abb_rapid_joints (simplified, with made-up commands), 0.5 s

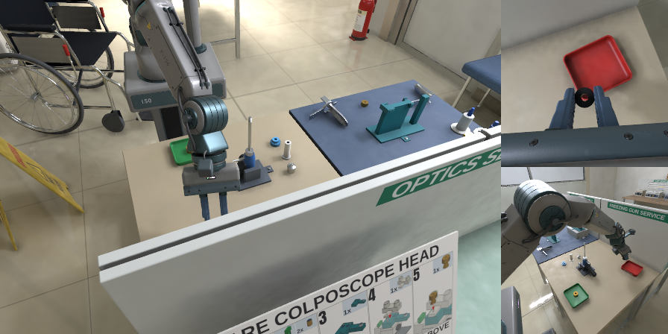R joints 4 48 18 78 -40 31 -138, 778 58 110, 50 -6 -86, -13 -99 0, 23. Torso joints 486. Base. Camera 1160 16 676, -66 20 -72, 28 96 1
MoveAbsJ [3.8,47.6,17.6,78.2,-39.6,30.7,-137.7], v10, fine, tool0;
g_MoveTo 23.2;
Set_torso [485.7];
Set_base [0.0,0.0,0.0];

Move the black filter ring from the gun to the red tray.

MoveAbsJ [6.9,58.7,20.2,64.9,-39.4,32.0,-145.3], v200, fine, tool0;
g_MoveTo 0.0;
